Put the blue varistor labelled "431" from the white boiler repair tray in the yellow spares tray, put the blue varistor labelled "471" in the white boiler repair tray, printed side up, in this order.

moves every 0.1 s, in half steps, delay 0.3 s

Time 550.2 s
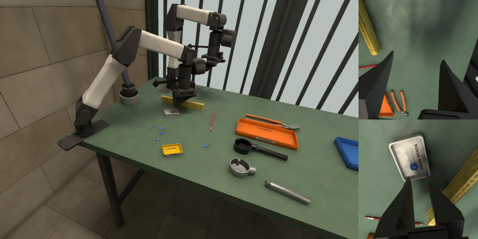C533 R499607443503600500475501597025 L534578490500600497556502583075

R510530496501500496500
R506530494500500497500
R503528494
R501530493
hold
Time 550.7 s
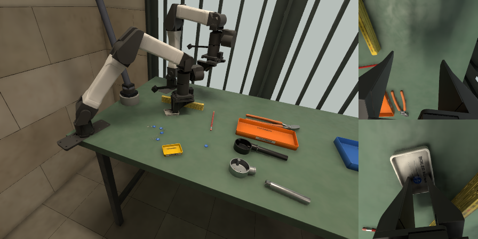C533 R497613441501600499475501597025 L534578490500600497556502583075

hold
R501530493499500501485
hold
hold
hold
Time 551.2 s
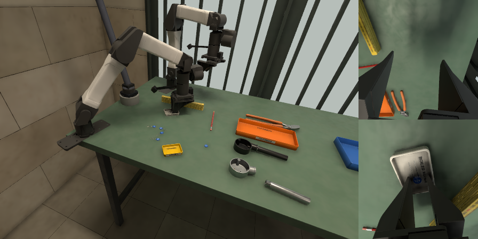C533 R497614441502600500475501597025 L534578490500600497556502583075

hold
R501530493497500503497
R501530493497500503497
R501530493497500503497
R500530494497500503497
R500522494499500501497
R496482493499498501497
R491438489499496501497
R494406466500494500506
R499384438501494499500
R509400402
R513430370504496496500
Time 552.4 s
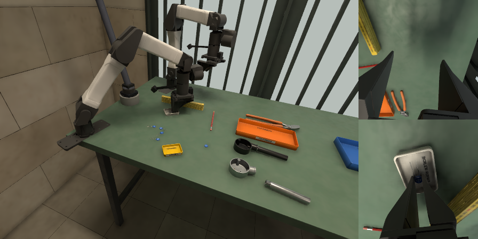C533 R497612440501600499474501597013 L534578490500600497556502583075

R508464351
R496492347500494503500
R490500350499492507500
R496496353499490504500
R506494351500490503500
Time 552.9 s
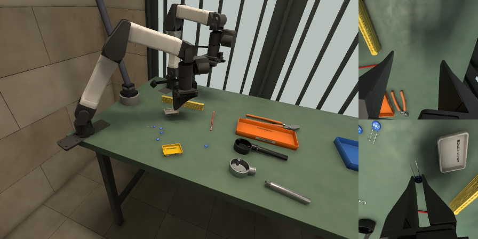C533 R499600421503600500476501597013 L534578490500600497556502583075

R508496346500492503500
R508500349500492503500
R507506359500494503500
R510524384
R509548411499494504500
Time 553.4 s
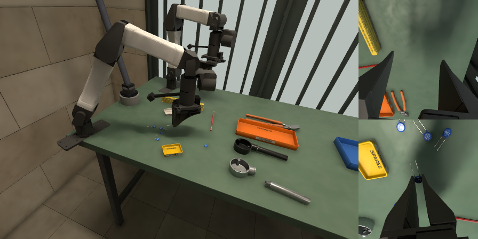C533 R499602393498600499477501597013 L534578490500600497556502583075

R505556443
R503552469499496504500
hold
hold
hold
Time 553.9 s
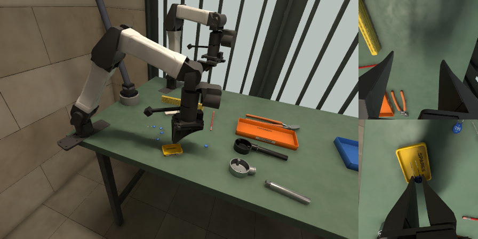C533 R499605374497600499477501597013 L534578490500600497556502583075

R499518496
R497520497
R499532499
R499548501
R496558501
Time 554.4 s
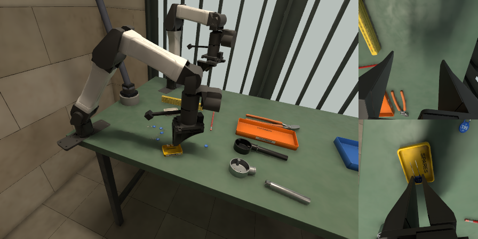C533 R500607374498600498477501597013 L534578490500600497556502583075

R494562500500500506500
R493556499
R496546499
R497534500500500503500
hold
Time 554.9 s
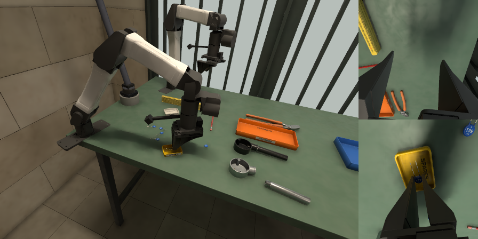C533 R499612374497600499476501597013 L534578490500600497556502583075

hold
R500500500500500500500
hold
hold
hold
R500500500
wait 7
R500500500500500500511
hold
hold
hold
hold
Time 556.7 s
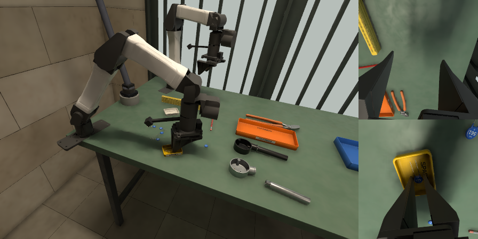C533 R499614374497600499476501597024 L534578490500600497556502583075

hold
R496466504500500503500
R499436510500496503500
R520418517506484503500
R551416525508468500500
R584440537513450496500
R604480549516436496503
R607518551517426494500
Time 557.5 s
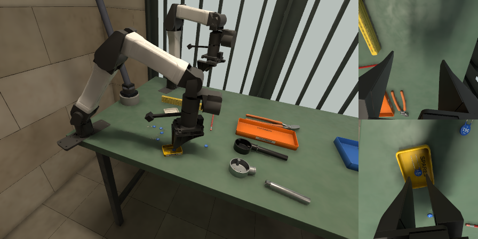C533 R501607374497600499474500597024 L534578490500600497556502583075

R604540549515424490500
R587550537514430491500
R567556526513440493500
R543560514510456498500
R518562504507470504500
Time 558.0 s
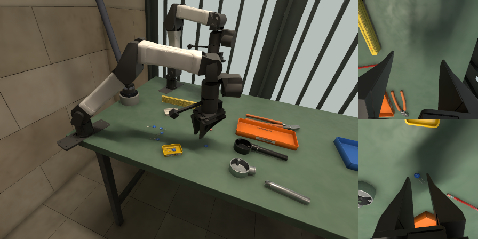C533 R523601381508600505443500582027 L534578490500600497556502583075

R509552503
hold
hold
R506520503
hold
